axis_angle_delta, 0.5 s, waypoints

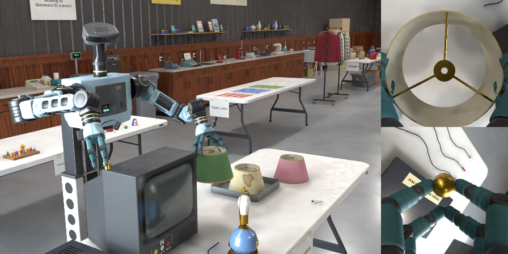R 563 -510 440, 46 -23 -86, 58 -65 49, 20, tips 19 -19 130, 19 18 131, -19 6 127, -19 -5 127. L 537 187 305, 43 -14 -89, -31 -95 0, 112, tips 19 71 128, 19 -72 127, -19 -74 127, -19 73 127. Base. Camera 1582 -1457 857, -56 80 -22, 82 57 -2

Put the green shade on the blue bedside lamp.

right position: 0.0 0.0 0.0; rotation: 0.37 -0.87 0.32 0.1; gripper: 0.6; thumb: 0.0 1.6 -0.6; index: 0.0 -2.5 -1.2; middle: 0.0 -1.1 -0.5; ring: 0.0 1.1 -0.6
left position: 10.7 -2.0 10.8; rotation: 0.04 -0.07 1.00 7.5; thumb: 0.0 -1.8 0.6; index: 0.0 2.8 0.8; middle: 0.0 3.2 0.9; ring: 0.0 -2.7 0.8
base: 0.0 0.0 0.0
